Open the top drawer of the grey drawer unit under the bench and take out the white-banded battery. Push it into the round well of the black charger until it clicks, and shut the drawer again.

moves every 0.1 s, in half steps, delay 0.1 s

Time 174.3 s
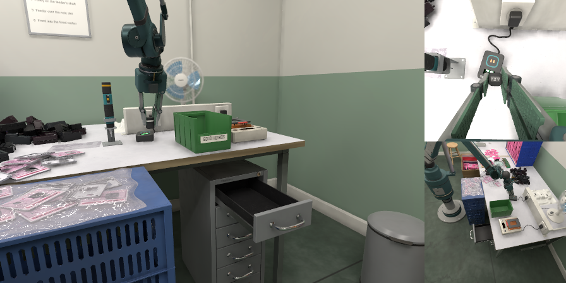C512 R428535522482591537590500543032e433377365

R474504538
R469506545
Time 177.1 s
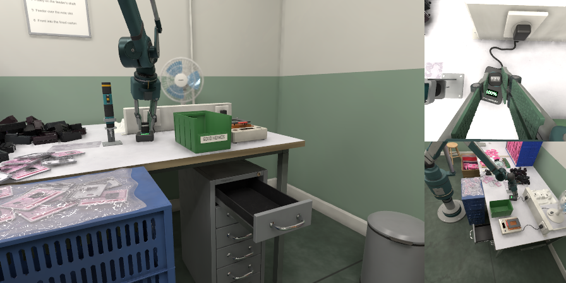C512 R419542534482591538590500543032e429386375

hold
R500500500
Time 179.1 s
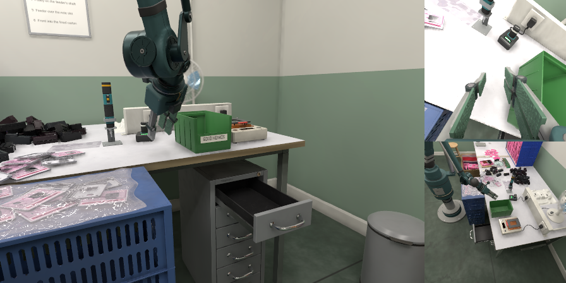C512 R450538467470570565562463569050e450361339

R566504416505484486500
R571506419503482485500
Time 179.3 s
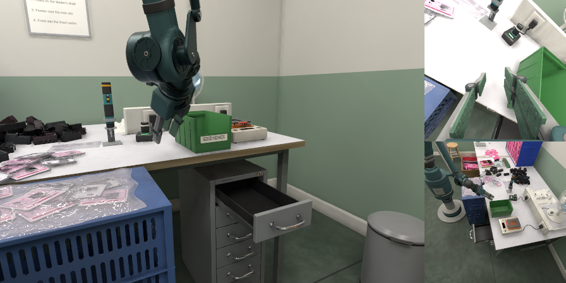C512 R457539457469569566556457571050e454359335

R582514429505482484500
R586522438505484484500
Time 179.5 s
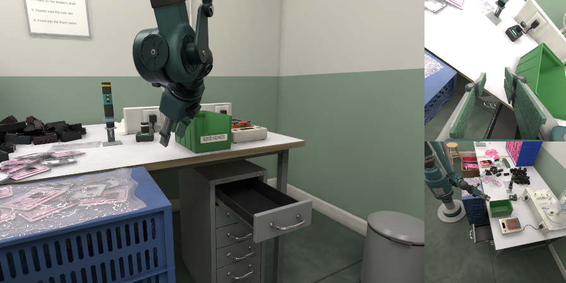C512 R465539448468568566548452573050e459359333

R592530449503484485500
R594536455502484483500
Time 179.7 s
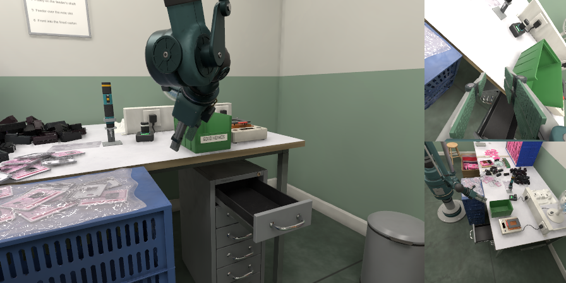C512 R475542441468568566541447574050e466361333

R595542459504484482500
R594544465504484482500
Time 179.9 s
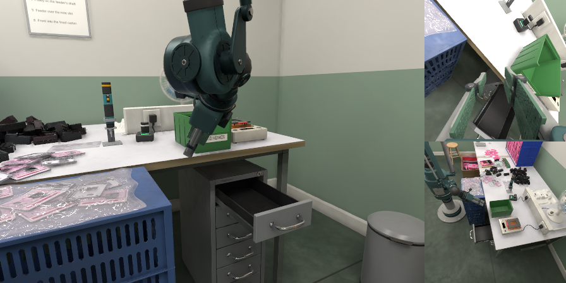C512 R485546437468568566533443575050e474364333

R598546470502484483500
R596548471502484483500
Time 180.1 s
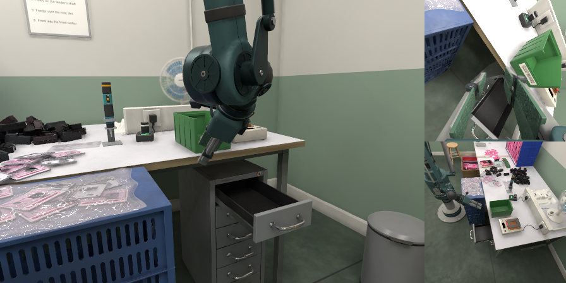C512 R495550433468568566525439575050e483368334

R596550471505486484500
R596550474505486484500
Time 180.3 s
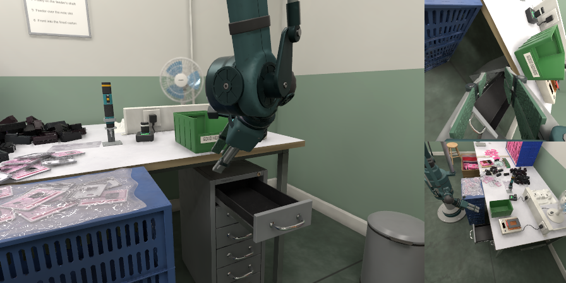C512 R505556429468568566517435574050e491373335

R596552474502484483500
R596552474502484483500
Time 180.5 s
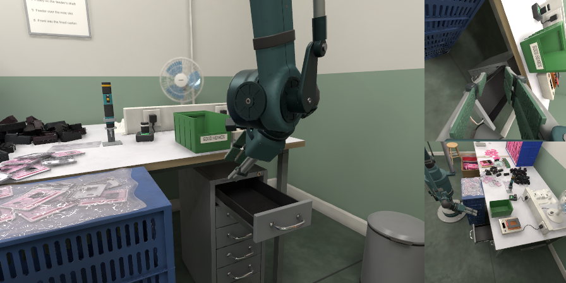C512 R516561426468567567509432573050e500378335

R598550472505486484500
R598550472505486484500
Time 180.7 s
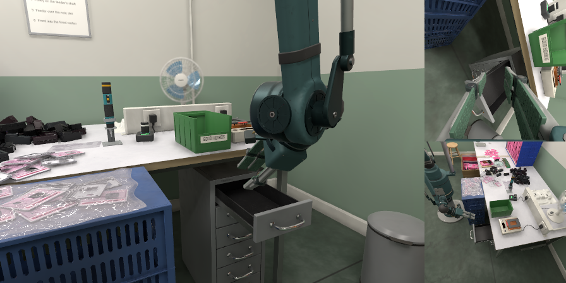C512 R526566423468568566501430572050e508384334

R595550472505486484500
R595550472505486484500
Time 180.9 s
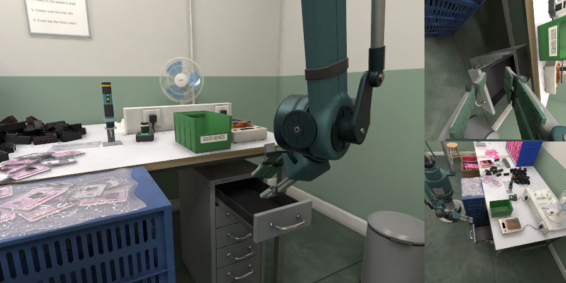C512 R537572420468567567493428569050e515390333

R598550472504486482500
R589556481502486483500
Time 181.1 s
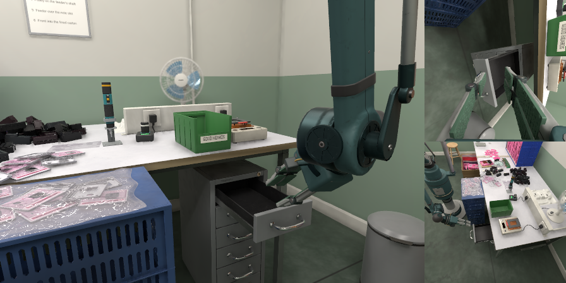C512 R547577417468567567485427566050e523395331

R579570494501486484500
R554582514497490487500
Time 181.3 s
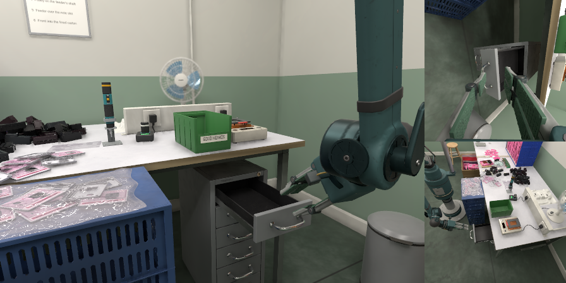C512 R556583415468568566477427564050e529403332

R518588537494494489500
R494578545493498491500
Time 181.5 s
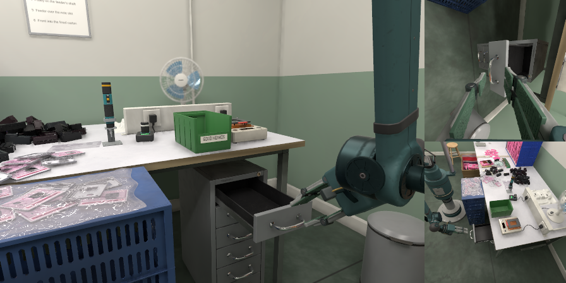C512 R561593417468569565471428563050e533411336

R487560538492500493500
R488534524494502495500
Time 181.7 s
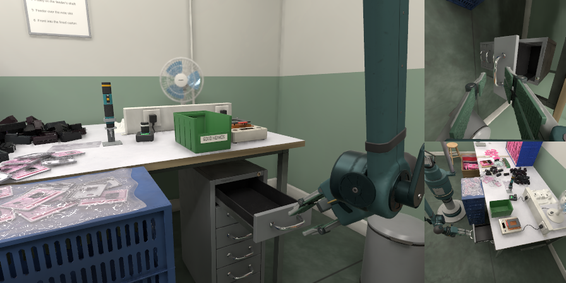C512 R560601422469571563469430564050e533416341

R494516512
hold
